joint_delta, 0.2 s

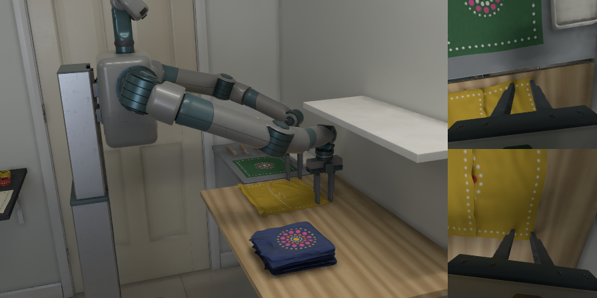R joints 66 12 -79 54 -113 80 -49, 735 -105 15, 0 0 -100, 100 0 0, 42. L joints 75 19 -102 62 85 -68 -45, 722 155 16, 1 0 -100, 100 0 1, 42. Torso joints 779. Base. Camera -31 -1631 764, 23 92 -30, 97 -26 -5

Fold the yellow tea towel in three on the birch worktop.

R498495499489499496495500 L502494488489512508494500 B500500500
